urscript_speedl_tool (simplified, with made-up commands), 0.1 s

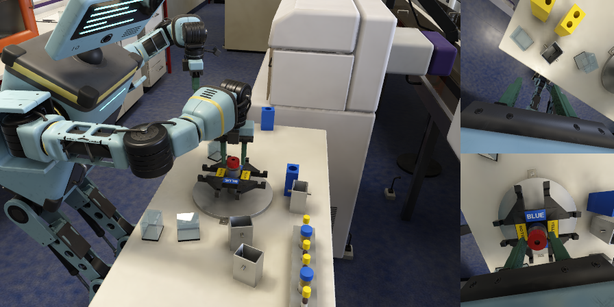R 17 600 957, 0 100 0, 100 0 -6, 46. L -121 533 1337, 0 100 0, 18 0 -98, 59. Base. Camera 727, 1 52 86, 100 -1 0

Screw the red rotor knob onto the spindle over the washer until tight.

right: speedl(in_tool([0.000, 0.000, 0.000, 0.00, -0.01, -1.88]), a=5)
right: rq_move(149)
left: speedl(in_tool([0.000, 0.000, 0.000, 0.00, 0.00, 0.00]), a=5)
left: rq_move(118)
set_base([0.000, 0.000, 0.00])
